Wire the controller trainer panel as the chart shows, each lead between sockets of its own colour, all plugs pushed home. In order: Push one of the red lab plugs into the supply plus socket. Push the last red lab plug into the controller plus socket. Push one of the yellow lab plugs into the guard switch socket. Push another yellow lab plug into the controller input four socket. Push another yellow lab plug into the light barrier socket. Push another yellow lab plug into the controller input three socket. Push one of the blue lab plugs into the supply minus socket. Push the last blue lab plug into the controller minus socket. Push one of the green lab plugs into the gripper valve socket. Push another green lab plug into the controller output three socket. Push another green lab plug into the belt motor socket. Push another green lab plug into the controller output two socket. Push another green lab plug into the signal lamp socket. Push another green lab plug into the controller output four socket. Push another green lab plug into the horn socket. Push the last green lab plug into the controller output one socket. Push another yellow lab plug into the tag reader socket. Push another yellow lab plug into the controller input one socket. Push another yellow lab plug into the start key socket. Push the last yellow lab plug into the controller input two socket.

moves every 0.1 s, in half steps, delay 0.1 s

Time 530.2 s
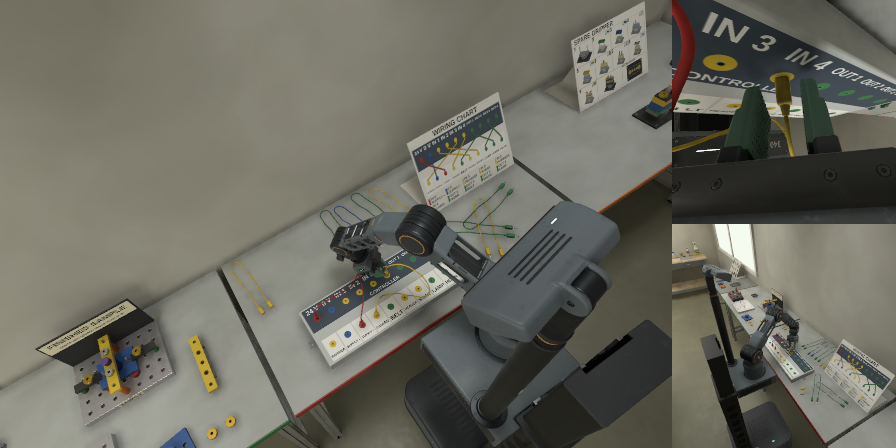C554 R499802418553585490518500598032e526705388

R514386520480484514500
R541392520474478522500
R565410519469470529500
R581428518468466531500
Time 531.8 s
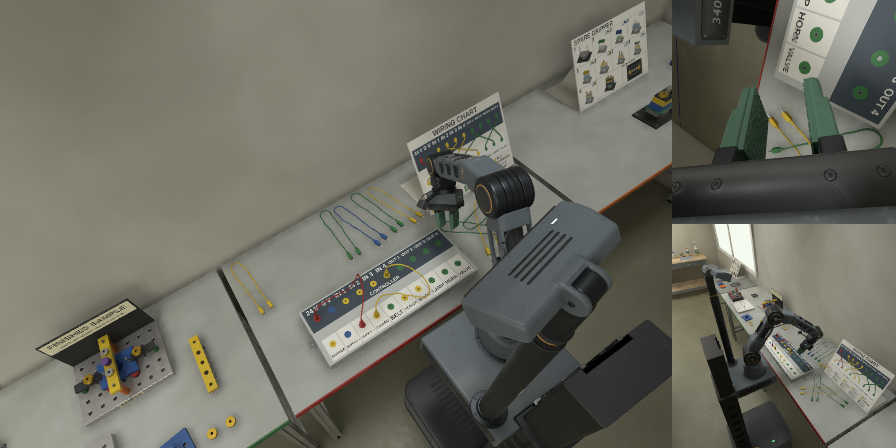C554 R556768433507580441418539543037e570682394

R590552520468462533500
R590564520468464533500
R587576517470466533500
R582584514472468530500
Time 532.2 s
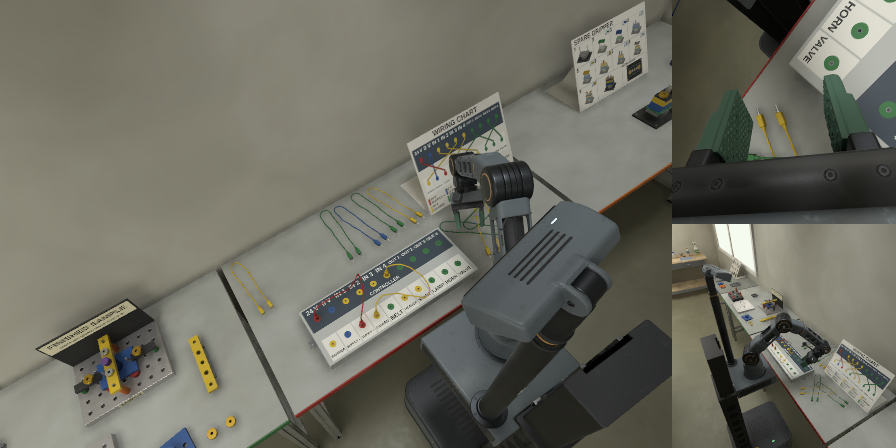C554 R575778437507566426403523512060e577693408

R571592508475472526500
R553592501480480520500
R532578498488488513500
R514554499495494505500
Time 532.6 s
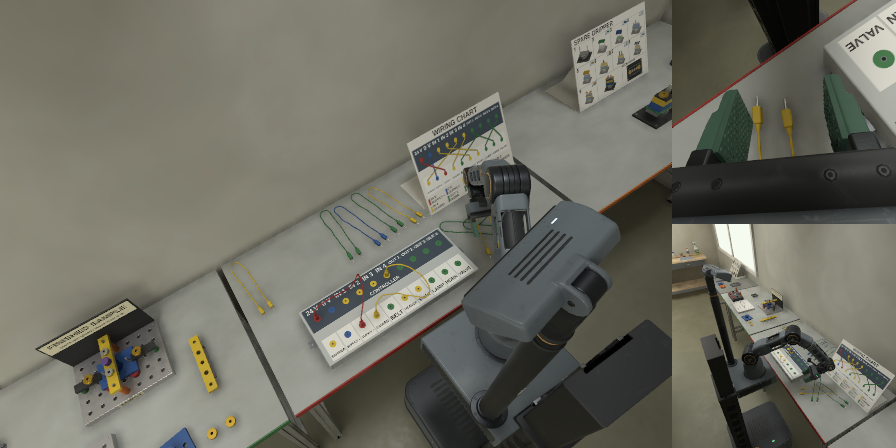C554 R590796439510553416400503491060e583710421

R504526499500496502500
R500510500
hold
hold
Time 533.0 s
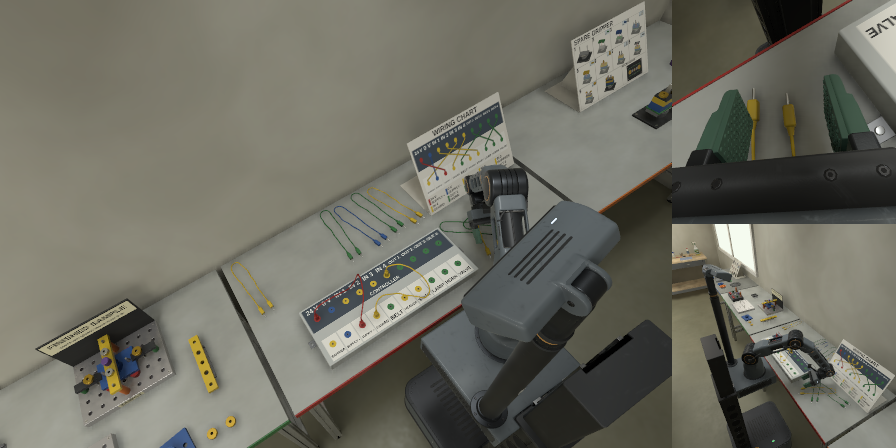C554 R592803438511552415401500488060e584716424

R500512502500500500461
R502526502
R504536501500498498500
R504536501
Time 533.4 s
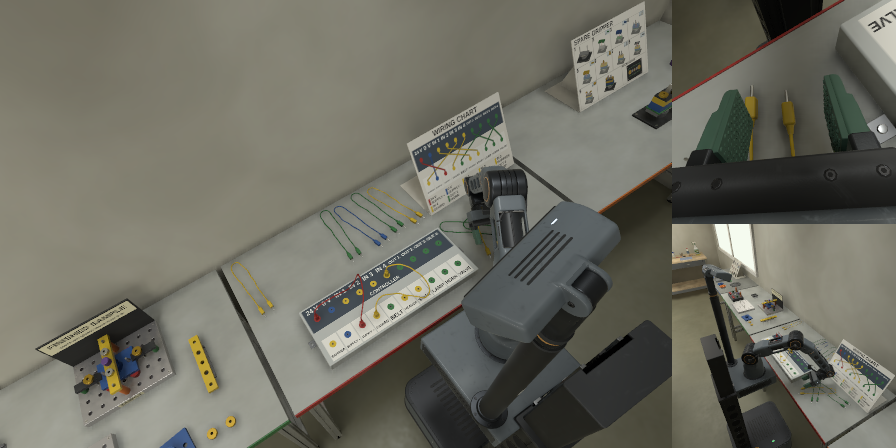C554 R592806439511552415401500488060e584718425

R502534500
R500532500
R500528500
R500520500
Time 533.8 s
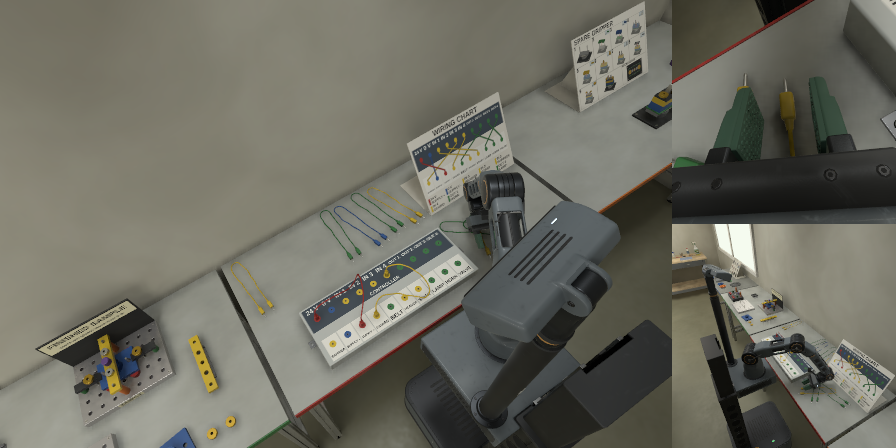C554 R593813439512551415401501487035e584723427

R500510500
hold
hold
R500500500
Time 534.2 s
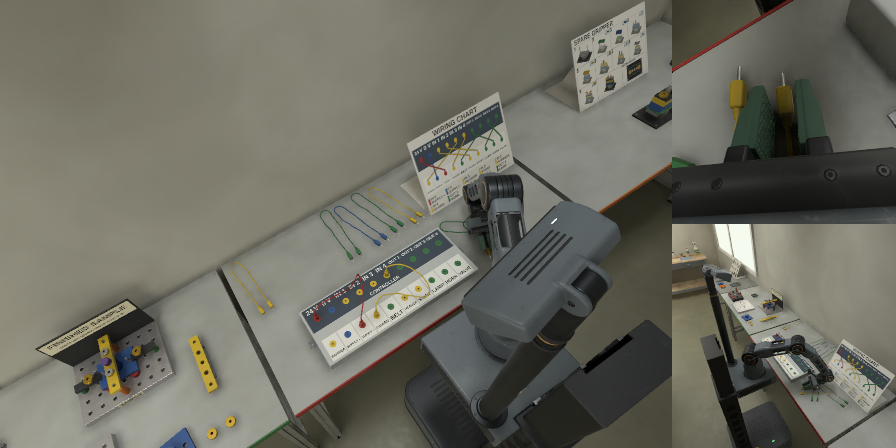C554 R593816439512552415401501487021e584726427

hold
R500504498
R500506498500500500479
hold
hold
